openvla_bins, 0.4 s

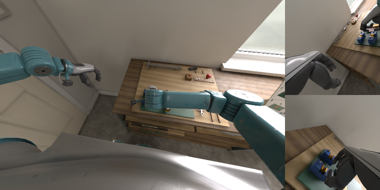R 49 23 577, 3 51 86, 16 -85 50, 12, tips 17 28 106, 17 66 108, 7 44 74. L -257 -70 506, 0 53 85, -49 74 -46, 33, tips 15 -23 124, 23 -70 126, 7 -71 126. Base. Camera 590, 0 -53 -84

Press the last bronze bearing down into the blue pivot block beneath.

129 126 126 128 128 128 31 128 128 128 128 128 128 128 128 128 128 128 128 128 128 128 88 128 128 128 128 128 128 128 128 128 128 128 128
